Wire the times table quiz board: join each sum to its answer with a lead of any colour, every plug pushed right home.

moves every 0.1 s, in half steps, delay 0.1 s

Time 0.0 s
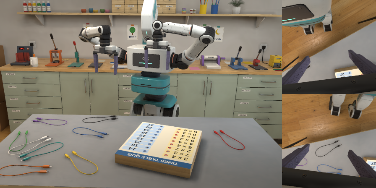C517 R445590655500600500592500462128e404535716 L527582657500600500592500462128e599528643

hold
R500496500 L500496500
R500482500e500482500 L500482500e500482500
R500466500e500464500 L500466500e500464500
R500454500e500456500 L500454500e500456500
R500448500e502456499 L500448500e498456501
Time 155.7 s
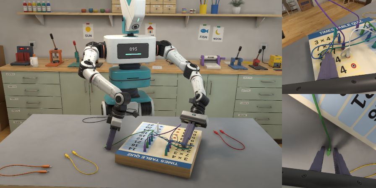C517 R461659542471596498507500400028e429570592 L553645521459562433415500553000e578582638

hold
hold
hold
hold
hold
R507486501499500498500
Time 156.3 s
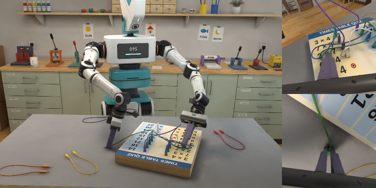C517 R461659542471596498507500400011e429570592 L552645521459562433415500553000e578582638

R518464506497502493500
R534432507495506483500
R549410512493508473500
R562402517491510463500
R575406522491510458500
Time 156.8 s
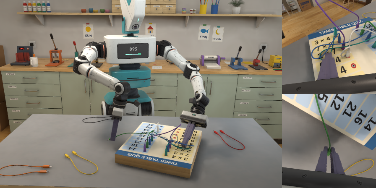C517 R469646543484598494503495400011e421563591 L552645521459562433415500553000e578582638

R588416523492512456500
R599428523494512455500
R606436520494510455500
R610442514494510455500
R615454499494512455500
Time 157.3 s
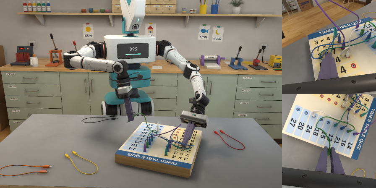C517 R493623549523596485488488402011e410558592 L552645521459562433415500553000e578582638

R618468486496510454500
R620486475496510454500
R618502467497510453500
R607530465497508453500
R592556467496508454500
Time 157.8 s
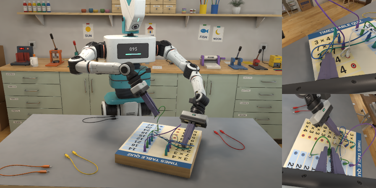C517 R529617544562575477472494404011e420570592 L552645521459562433415500553000e579582638

R570576474497506462500
R549582481499504472500
R529568487497504484500
R516546491
R507524497
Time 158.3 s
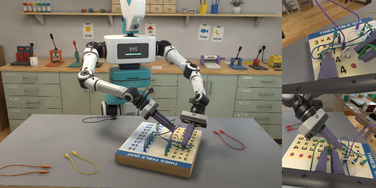C517 R544634539579555472467500406011e428587597 L552645521459562433415500553000e579582638

R502510499500500500500
hold
hold
hold
hold
